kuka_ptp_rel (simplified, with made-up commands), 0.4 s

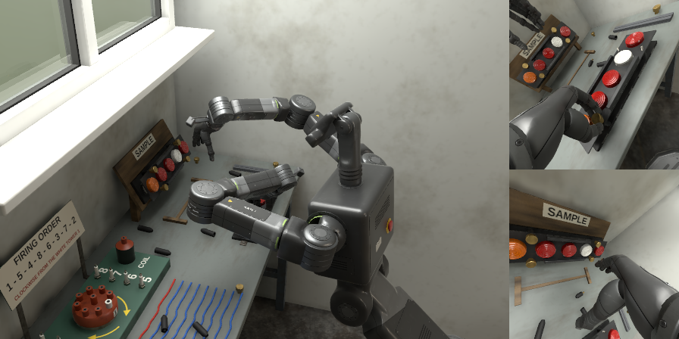R joints 119 21 -90 78 -111 97 -98, 620 -119 234, 0 0 -100, 87 -50 0, 96, tips 15 -15 121, 21 109 123, 4 109 124, -12 109 120, -28 107 101. L joints 107 7 -95 123 59 -89 100, 367 -81 77, 0 0 -100, -96 30 0, 16, tips 15 -29 124, 24 -59 125, 6 -61 125, -10 -43 56, -22 -42 51. Torso joints 191. Base. Camera -294 1261 1132, 39 -77 -51, -88 -47 2

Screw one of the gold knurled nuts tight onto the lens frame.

R: PTP_REL {A1 0.10, A2 -0.03, A3 0.04, A4 -0.14, A5 0.03, A6 0.03, A7 -0.13}
L: PTP_REL {A1 -0.44, A2 9.88, A3 -1.12, A4 0.78, A5 2.08, A6 23.30, A7 -33.65}
L: GRIP(0.9)
SET_torso({t1 -0.9})
